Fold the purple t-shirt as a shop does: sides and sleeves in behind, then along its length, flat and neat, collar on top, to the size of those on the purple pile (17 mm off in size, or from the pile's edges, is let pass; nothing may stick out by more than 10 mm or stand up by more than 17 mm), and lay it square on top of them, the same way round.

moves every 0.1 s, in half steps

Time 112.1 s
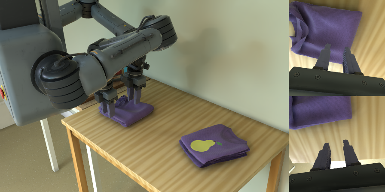C528 R452674538499599513570510429032e505574490 L478674562489599503570510429032e433572601

R531510505505498503503 L530510507505500503500e531480466
R536510506505498503500 L534508508505500503500
R536510508505500505500 L536510508505498505500
R536510506505500505500 L534510508505498505500
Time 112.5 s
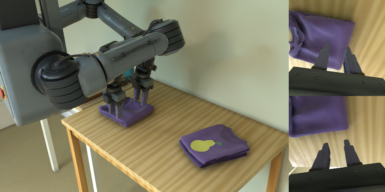C528 R460676539496599516570515430035e511576483 L485676564485599507570515430035e440571594

R535512504505498505500 L534510508505498503500
R533510504505498505500 L532510509505498505500
R532510507505498503500 L532510507505500505500
R529508505505500503500 L529510505505500503500
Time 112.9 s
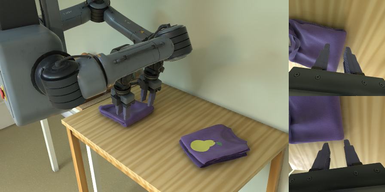C528 R467679540492598520570519431035e515578477 L492679566482598510570520431035e446574587

R525508504505500503500 L523508506
R521506503 L519506505502500502500
R517506503502498502500 L515504504502500502500
L509504503502498502500
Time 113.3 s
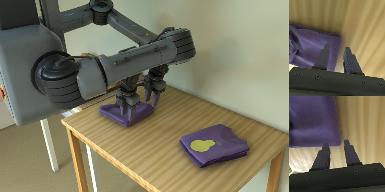C528 R471680541490597522570522432035e518580473 L496680567480597512570522432035e450575582

R502500502500500502500
L500500500
R500500500
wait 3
R498500502
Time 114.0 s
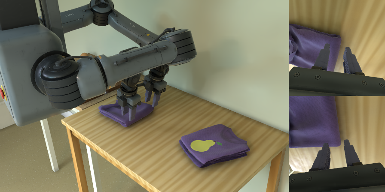C528 R471680541490597522570523432035e518580472 L496680567480597512570523433035e450576581

hold
hold
hold
R500506500 L498506500
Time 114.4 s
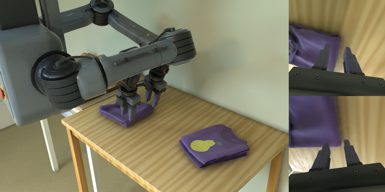C528 R471680541490597522570523432035e518580473 L496680567480597512570522433035e450576581

R500512500 L498512502
R498516500 L496518503
R498518502 L496520503500502500500
R498522502e494508511 L498522502
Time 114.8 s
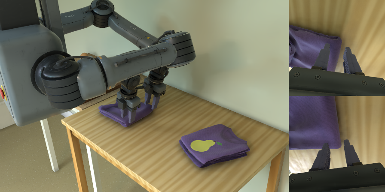C528 R471684542490597522570523432035e518582474 L496684567480597512570523432035e450578581

R500524502 L498522502
R500522502 L498522502
R498522500 L498522502
R498520500 L498520500
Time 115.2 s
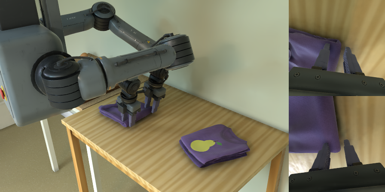C528 R471689542490597522570522432035e517585475 L495689568480597512570523432035e451581581

R500516500 L500516500
R500512500 L500514500
R500510500 L500510500
L500506500
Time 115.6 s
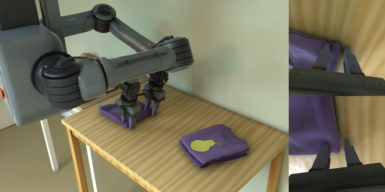C528 R470691542490597522570523432035e517587475 L495691568480597512570523432035e451583581

R500502500
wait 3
R498502500500500500496 L498502500500500500497
R498502502 L498502502
R496502503500500500493 L496502503500500500493
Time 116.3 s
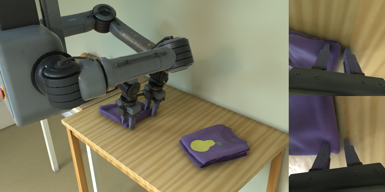C528 R470692542490597522570523432035e517587476 L495692568480597512570523432035e451583581

R496500503 L496500503
R496500503500500500489 L496500503500500500490
R498500502 L498500502
R498500502500500498495 L498500502500500500494
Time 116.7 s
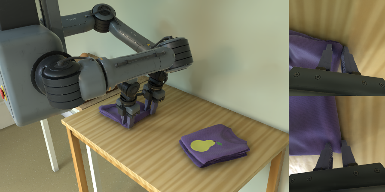C528 R470692543490597522570523432024e516587476 L495692568480597512570523432025e451583582

R496502503 L496502503
R497504505500500500497 L494502503500500500497
R496504503 L496502503
R494502503500500500491 L496502503498500500492
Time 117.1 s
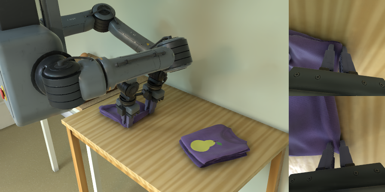C528 R469692543490597522570522432017e516588477 L494691569480597512570523432017e450583582

R493502505500500500491 L495502505500500500492
R494504503500500500495 L494502503500500500495
R496506499500500500495 L496504501500500500495
hold
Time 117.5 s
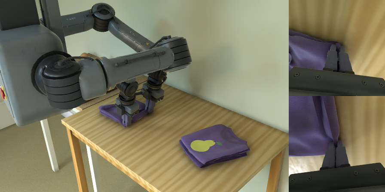C528 R469692544491597523570522432006e515588478 L494691570480597512570523432008e450583583

R496504499 L496504501
hold
hold
R496496499498500502500 L496496501
R494488499498502502500 L496488503498500500500
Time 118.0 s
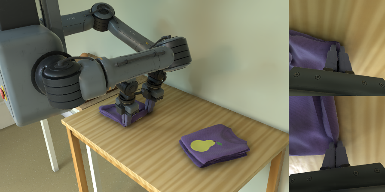C528 R468691544490597522570522432006e515587478 L493690570480597512570522432008e449582583

R494482501 L497482505
R496478503 L495480505
R497476505 L496476503
R495474505498500500500 L497474505
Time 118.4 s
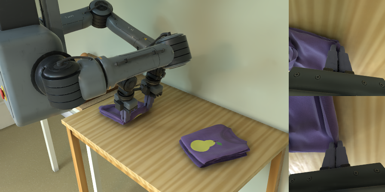C528 R467686545490597522569522432006e515585478 L492686571480597511570522432007e448579585

R495472505 L495472507
R495470505 L495468507
R495468507 L495466505
R495466507498500498500 L493466505498500498500
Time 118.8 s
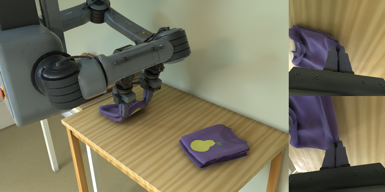C528 R466679546490597521569522431006e515581479 L491679572481597511570522432007e446575587

R493464507 L493464507
R491460510 L493462509
R493460507498500498500 L493458507498500498500e484466511
R491456510497500496500 L491456508e481454507
